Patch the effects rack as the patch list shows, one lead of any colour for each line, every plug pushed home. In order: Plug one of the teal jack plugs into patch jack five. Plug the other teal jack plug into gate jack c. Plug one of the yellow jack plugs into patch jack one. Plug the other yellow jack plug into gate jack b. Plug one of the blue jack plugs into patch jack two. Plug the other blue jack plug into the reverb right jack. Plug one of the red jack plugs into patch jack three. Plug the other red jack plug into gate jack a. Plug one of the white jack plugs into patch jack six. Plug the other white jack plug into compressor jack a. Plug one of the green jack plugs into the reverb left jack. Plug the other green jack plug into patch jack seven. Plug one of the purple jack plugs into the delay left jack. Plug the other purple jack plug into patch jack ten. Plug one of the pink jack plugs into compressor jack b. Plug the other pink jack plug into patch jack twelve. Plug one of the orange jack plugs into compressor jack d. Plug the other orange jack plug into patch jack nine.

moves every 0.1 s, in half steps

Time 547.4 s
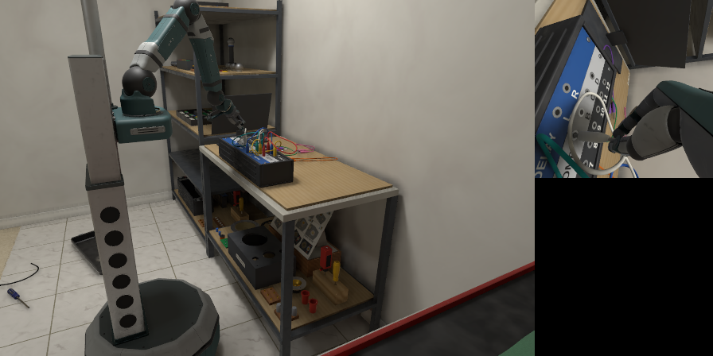C521 R475592662558582503504494600000t514539625i517554626m506544572e428466607

R502510498m500500497
R503516497i508462478m500500497
R503520497t506538480i508462478m500500497
R505524497m500500497
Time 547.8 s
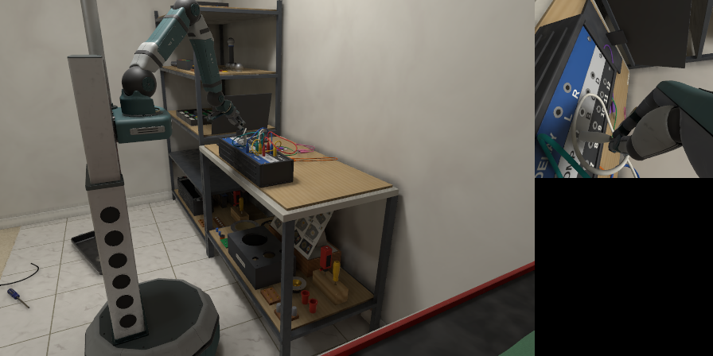C521 R476592662558581503504494600000t514539625i516553626m507544569e429466608

R505528495m500500497
R505532495m500500497
R505536495m500500497
R503540495
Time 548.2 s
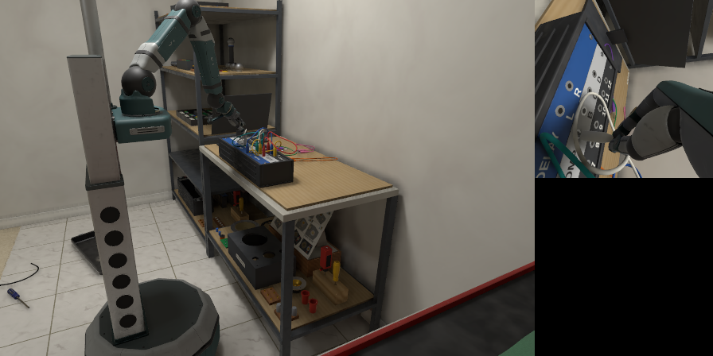C521 R476594662559581503504493600000t514539625i516553626m507544565e430468609

R503544495t506537481m500501498
R503548495t505532484i507467482
R506540499t505531486i507468484m500501500
Rt504529487i506470485
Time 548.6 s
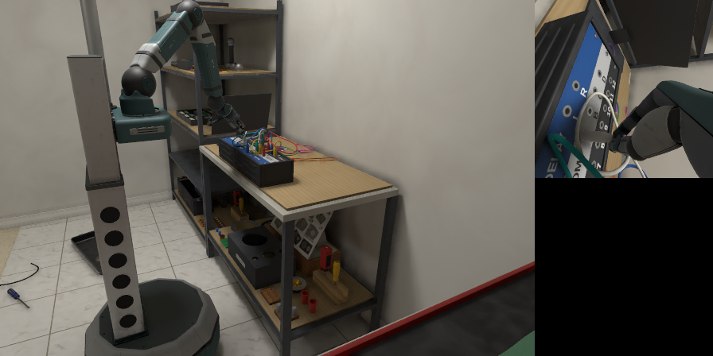C521 R476596662559581503504493600000t514539625i516554626m507545563e431470611

Rt504524490i505474488m500500501
Rt503519493i504479492m500499502
R503528497t503514495i503484494m500499503
R502518498t502509497i502489496m500499504
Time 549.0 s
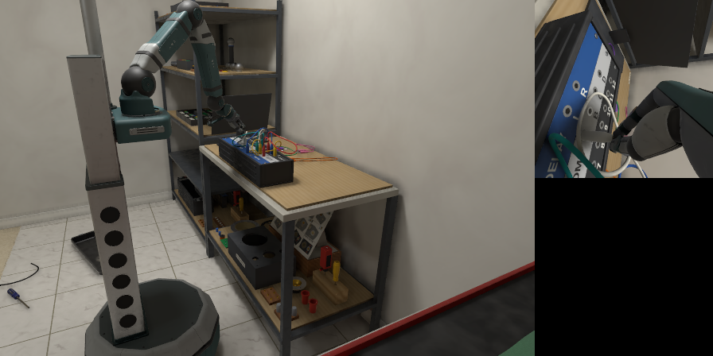C521 R476596662559581504504493600000t513539625i516554626m507544565e431470611

R502506500
R502506500t503506498i501494498m500500503
Rt503498499i500501499m500500505
Rt502493500i499507499m500500506
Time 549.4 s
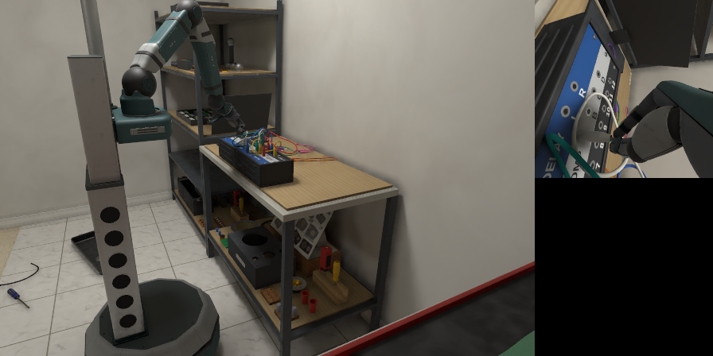C521 R476595662558581503504494600000t513538624i516555626m507544569e430469610

Rt502492500i499508499
Rt501493500i499508499
Rt501497500i500504500
Ri500501500
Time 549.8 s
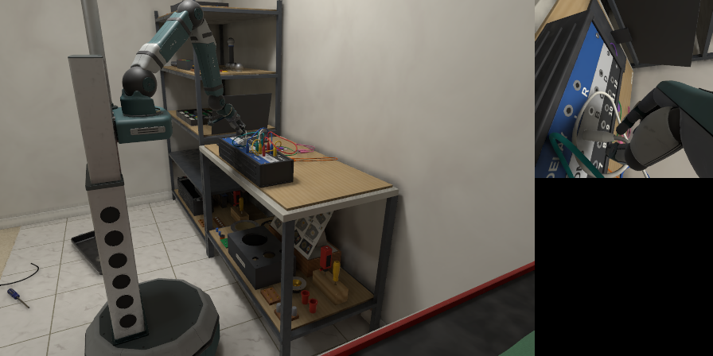C521 R476597662558582502504494600008t515530624i515563625m507544574e431469610

R500500500
Rt500501500
hold
hold
hold
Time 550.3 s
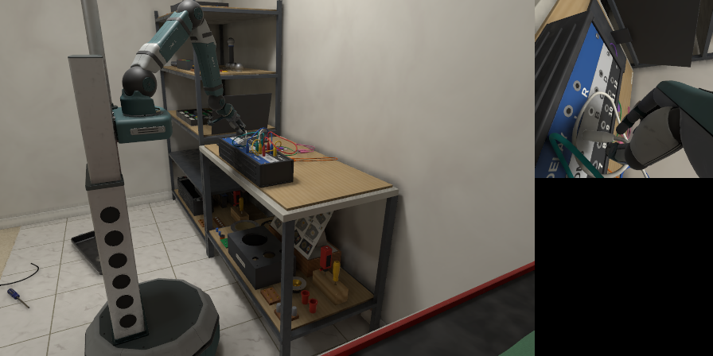C521 R476597662558582502504495600007t515531624i516563625m507544574e431469610

R494478499t500496500i500503500
R486454499500498500500
R476438499500496500500t500497500
R467438501500494500500
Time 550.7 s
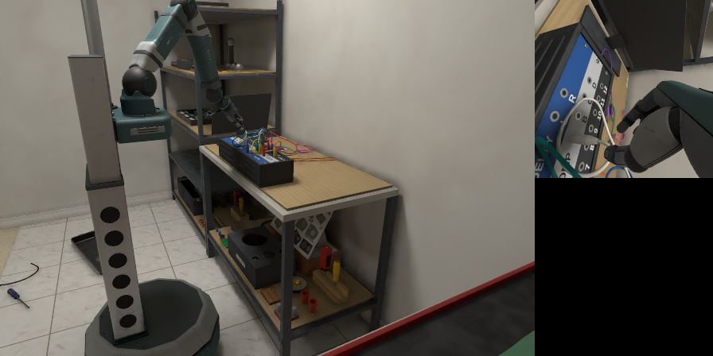C521 R473587662558582503502494600012t515528624i516565625m507544574e426463606

R456440505502494502500
R447440511503494507500
R435444525505496513500
R432452541506500520500
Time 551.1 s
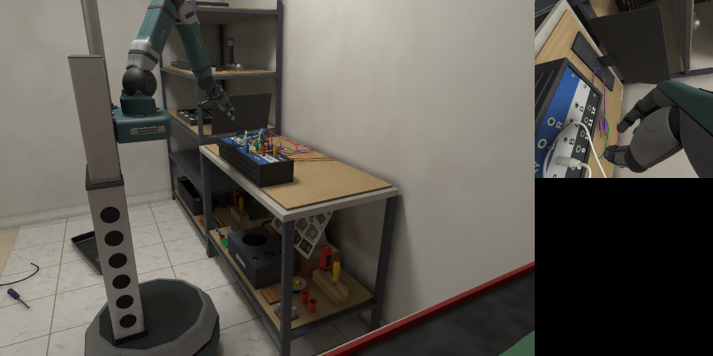C521 R461576666552585508499492600012t515528624i516565625m507544574e416455598

R446464560502504527500
R464474574495510532500
R479482579491514535500
R488488575487514532500
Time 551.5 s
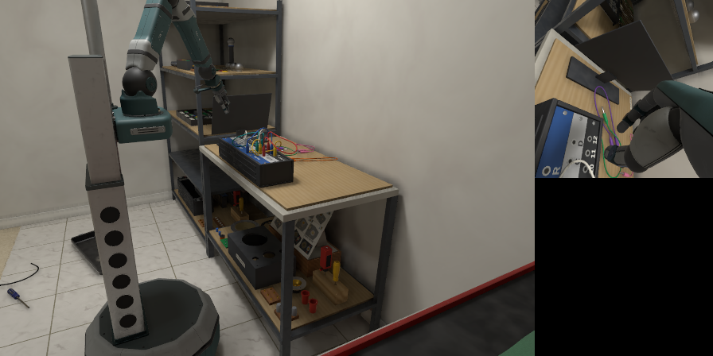C521 R454571680533594501508496600012t515528624i516565625m507544574e412454598

R493494550491510521500
hold
hold
hold
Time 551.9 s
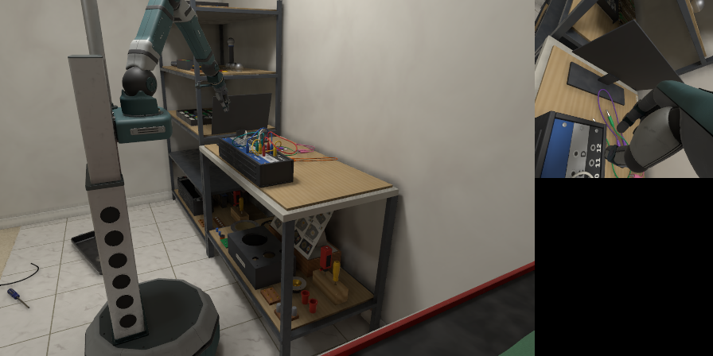C521 R453570684527596497511500599012t515528624i516565625m507544574e412455601

hold
Rt500496501i499506502
Rt500484502i499519502
R500500500t500470501i500531500
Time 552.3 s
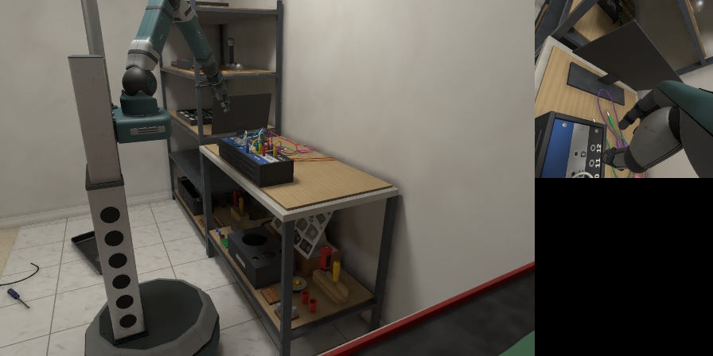C521 R453570684527596497511500599020t515523625i515572627m507544574e412455601

Rt500466498i500533497
Rt500474497
hold
hold
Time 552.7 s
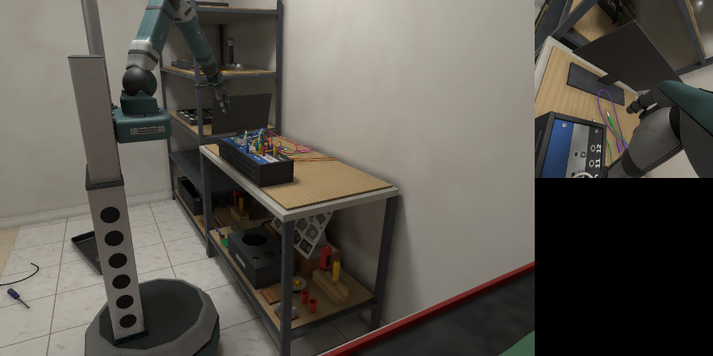C521 R453570684527596497511499599070t515489623i515605624m507544574e412455601

hold
R526512532503510505500t500509501i500495501
R551522566506518511500t500516501i500488502
R567528586507524514500t500515499i500487501
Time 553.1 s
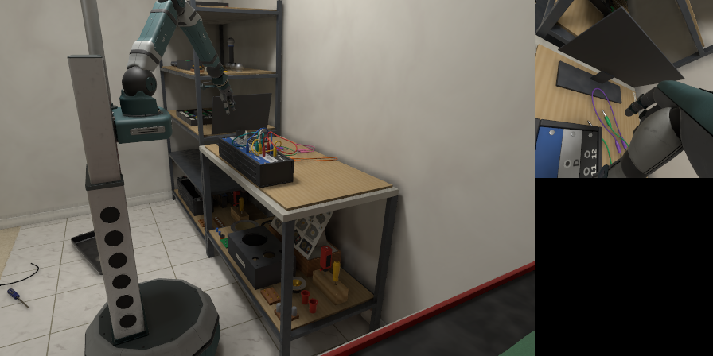C521 R459573692522597497519498598056t515499624i515596626m507544574e415459607

R567528588510524512500t500511494i500488495
R566526584512522513500t500511487i500490490
R566526582512522513500t501511484i501488482
R568530584512524513500t501510488i501489487
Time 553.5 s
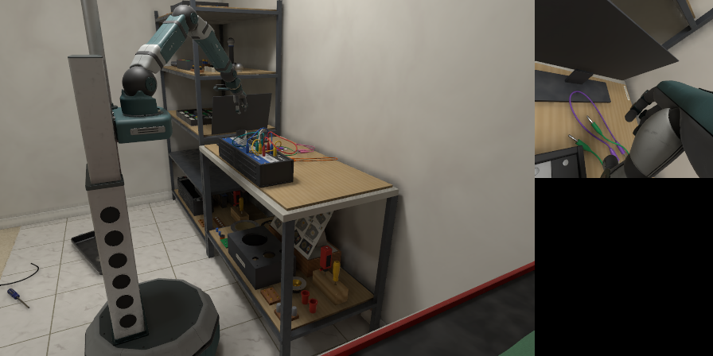C521 R472579710513599501536495593033t516514611i516580612m507544574e424473618

R568532582512524513500t501512493i501490492
R567532578512522511500t501510497i502490498
R564532573512522511500t501506499i501494499
R561530568512520511500t501506500i501495500
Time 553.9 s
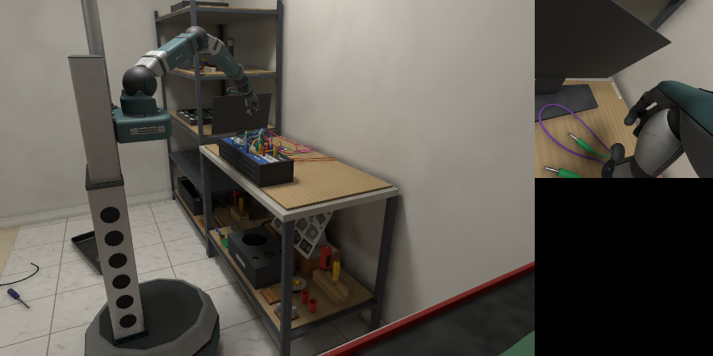C521 R483585724505600506549493587018t517524606i517570608m507544574e431491628

R556528563512518509500t500501500i500499500
R548524555512516509500t499499499i500495498m500500499
R539520545511514506500t500499500i500497500m499500500
R525512528507508504500t500502500i500499500
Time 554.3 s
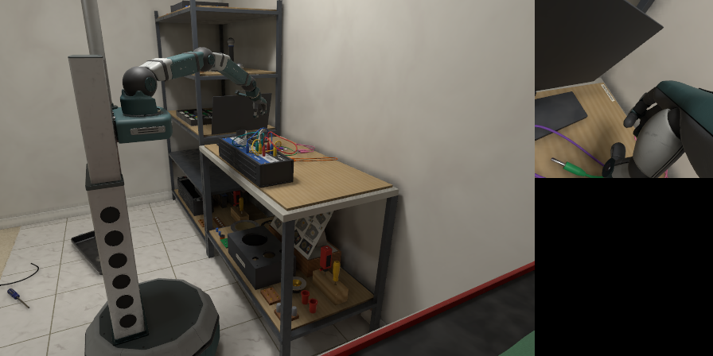C521 R494590737499599513560490580015t517525606i517566607m506544574e436511633

Rt501507498i501494498m500500499
Rt500503500i500500501m500500501
Rt501505498i501494498m500500499
R502500500500500500500t500499501i499502501m500500501
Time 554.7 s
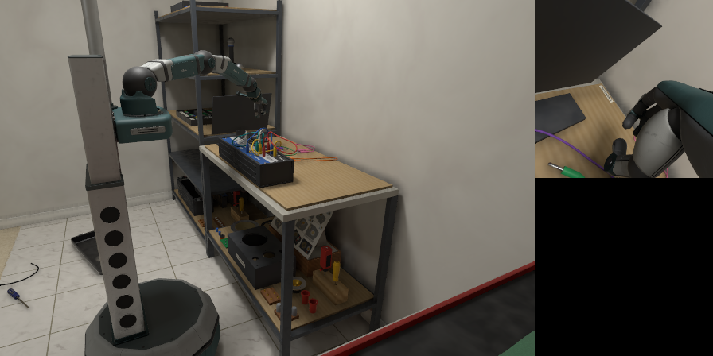C521 R494590737500599514560489579008t518531605i518563606m506543574e437514633

hold
R500504500
R500512500e500512500
R500528500e500528500
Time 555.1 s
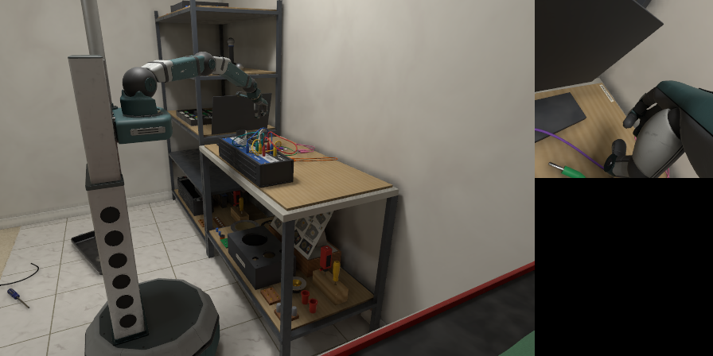C521 R494592737499599514560490579010t517529606i518565607m506543574e437515634

R500544500e500542500
R500552500e500548500
R500548498e500544500
R500542498e500542500
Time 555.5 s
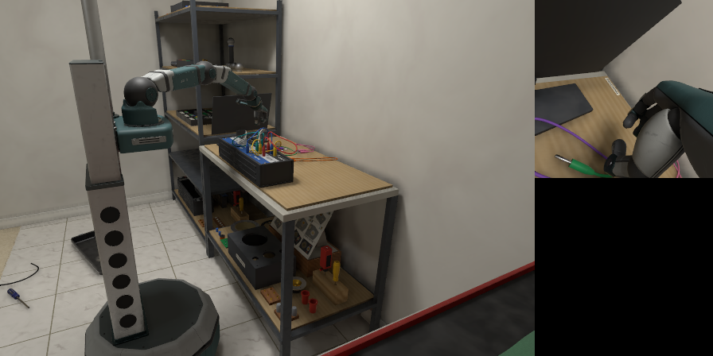C521 R494602737499599513560490579010t517529606i518565607m506543574e437524634

R500542500e500544500
R500544500e500544500
R500540500e500540500
R500538500e500538500
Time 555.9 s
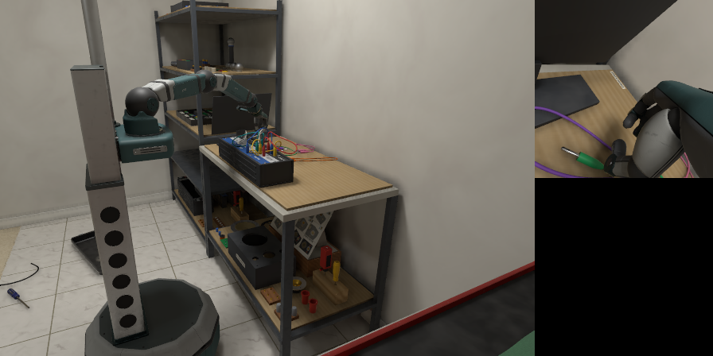C521 R494611737499599513560490579011t517529606i518565607m506543574e437533634

R500534500e500536500
R500532500e500534500
R500534498e500534500
R500534498e500536500
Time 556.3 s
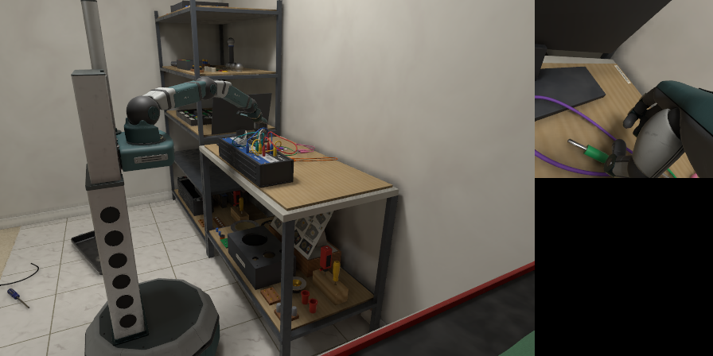C521 R494618737499599513560490579011t517529606i518565607m506543574e437540634

R500526500e498530498
hold
hold
hold
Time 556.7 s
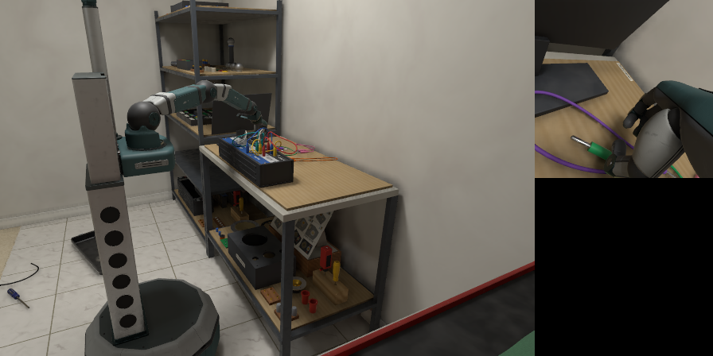C521 R494620737499599514560490579011t517529606i518565607m506543574e437544634

hold
hold
R502522498
R507544497
R507558497500502500500
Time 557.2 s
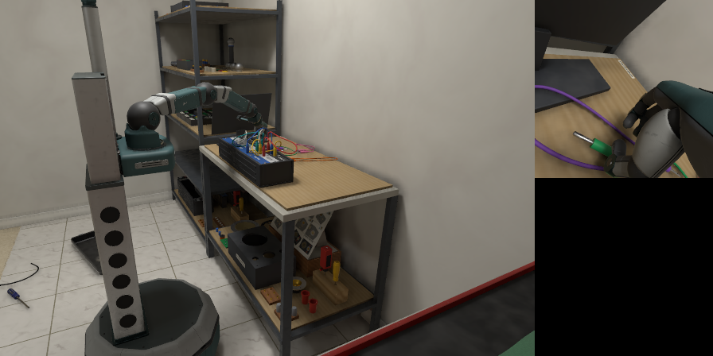C521 R495625737500599513560490579011t517529606i518565607m506543574e437547634

R507552497
R503544497
R502538498
R500530500
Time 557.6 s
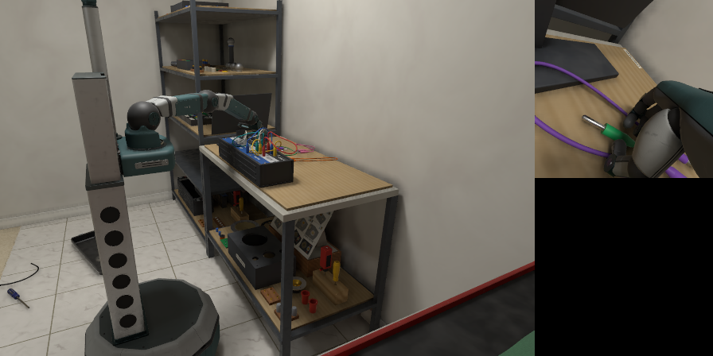C521 R496634737499599513561490579011t517529606i518565607m506543574e438555634

R500518500
hold
R500512500t500499501
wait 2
Rt500504501i500496500
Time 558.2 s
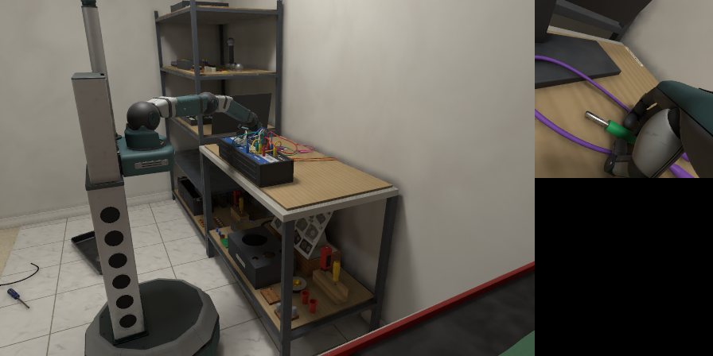C521 R496635737499599514561490579010t517529605i518565607m506543574e438556634

hold
Rt500503501i500496500
Rt500499501i500495501
hold
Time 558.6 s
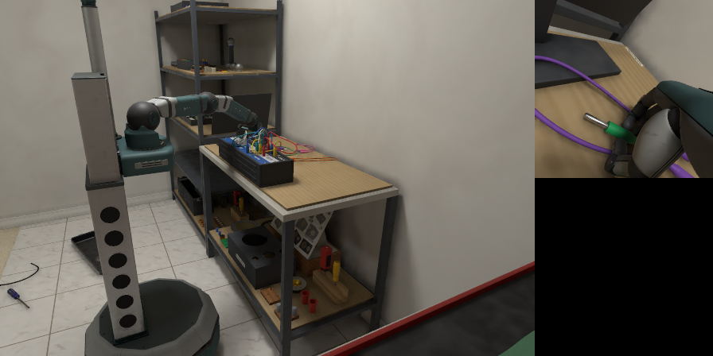C521 R496635737499599514561490579007t517530606i518560608m506543574e438556634

Ri500495500
Rt500503500i500498498
Rt501505499i501497497m500500497
Rt501506499i501496498
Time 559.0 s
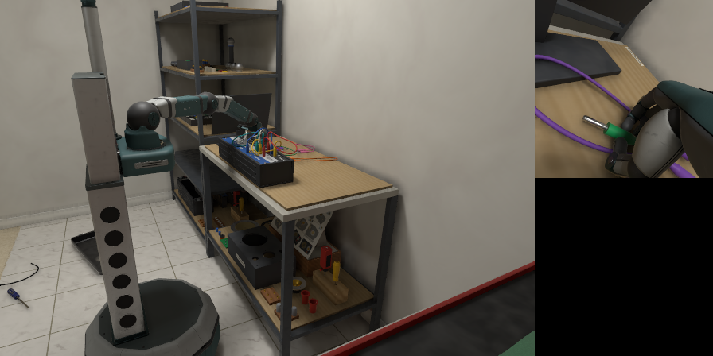C521 R495635736499599513561490579004t518532605i519558607m506543573e438556634

Rm500500497
Rt500505499m500500497
Ri500495498m500500497
Rm500500497
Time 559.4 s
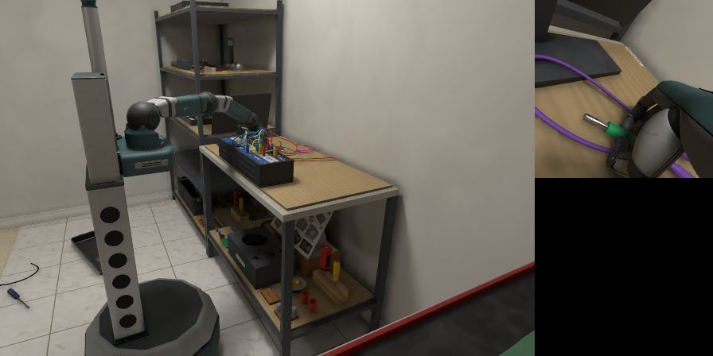C521 R495635736500599514561489579003t518533606i518558608m506544569e438556634

R502510502t500505498m500500497
hold
Ri501494497m500500497
R502504502t500506498i501493497m500500497
